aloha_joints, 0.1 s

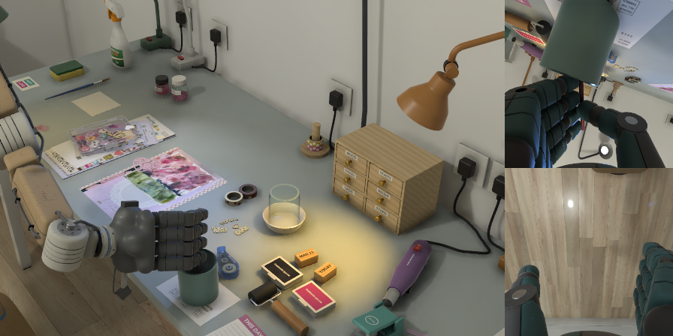R joints 54 15 62 17 -113 -81, 662 -242 917, 0 0 -100, 0 100 0, 156, tips 0 -96 181, 43 93 184, 14 93 184, -14 93 184, -43 93 184. L joints 45 6 45 -60 -93 27, 646 448 879, 5 93 -35, -93 -8 -35, 0, tips 0 -4 171, 43 -25 183, 14 -25 183, -14 -25 183, -43 -25 183. Torso joints 516. Camera 1581 -111 1765, -66 51 -56, 62 79 -1
[0.781, 0.100, 0.790, -1.056, -1.625, 0.463, 0.00, 0.000, -0.004, 0.171, 0.043, -0.025, 0.183, 0.014, -0.025, 0.183, -0.014, -0.025, 0.183, -0.043, -0.025, 0.183, 0.948, 0.265, 1.078, 0.302, -1.976, -1.414, 1.00, 0.000, -0.096, 0.181, 0.043, 0.093, 0.184, 0.014, 0.093, 0.184, -0.014, 0.093, 0.184, -0.043, 0.093, 0.184, 0.516]

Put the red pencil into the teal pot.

[0.801, 0.095, 0.730, -1.049, -1.607, 0.501, 0.00, 0.000, -0.007, 0.169, 0.043, -0.023, 0.183, 0.014, -0.023, 0.183, -0.014, -0.023, 0.183, -0.043, -0.023, 0.183, 0.948, 0.266, 1.077, 0.302, -1.976, -1.414, 1.00, 0.000, -0.096, 0.181, 0.043, 0.093, 0.184, 0.014, 0.093, 0.184, -0.014, 0.093, 0.184, -0.043, 0.093, 0.184, 0.516]
